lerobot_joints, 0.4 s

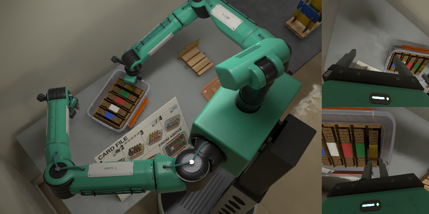R joints 76 20 -110 87 77 -65 53, 566 -57 116, 0 0 -100, 33 -94 0, 20. L joints 82 42 -103 84 -94 71 -128, 647 275 200, -1 0 -100, 14 -99 0, 110. Torso joints 801. Base. Camera -10 584 1749, 22 -35 -91, -80 -60 3
{"right_j1.pos": 76.5, "right_j2.pos": 20.3, "right_j3.pos": -109.8, "right_j4.pos": 87.4, "right_j5.pos": 76.8, "right_j6.pos": -65.1, "right_j7.pos": 52.8, "right_grip.pos": 18, "left_j1.pos": 82.0, "left_j2.pos": 41.9, "left_j3.pos": -103.1, "left_j4.pos": 84.4, "left_j5.pos": -94.3, "left_j6.pos": 71.1, "left_j7.pos": -127.9, "left_grip.pos": 100, "t1.pos": 800.6, "forward.pos": 0.0, "left.pos": 0.0, "turn_left.pos": 0.0}

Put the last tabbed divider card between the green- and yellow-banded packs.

{"right_j1.pos": 78.6, "right_j2.pos": 33.4, "right_j3.pos": -113.2, "right_j4.pos": 96.7, "right_j5.pos": 75.7, "right_j6.pos": -61.9, "right_j7.pos": 32.6, "right_grip.pos": 18, "left_j1.pos": 82.0, "left_j2.pos": 41.9, "left_j3.pos": -103.1, "left_j4.pos": 84.3, "left_j5.pos": -94.3, "left_j6.pos": 71.1, "left_j7.pos": -128.0, "left_grip.pos": 100, "t1.pos": 800.7, "forward.pos": 0.0, "left.pos": 0.1, "turn_left.pos": 0.0}
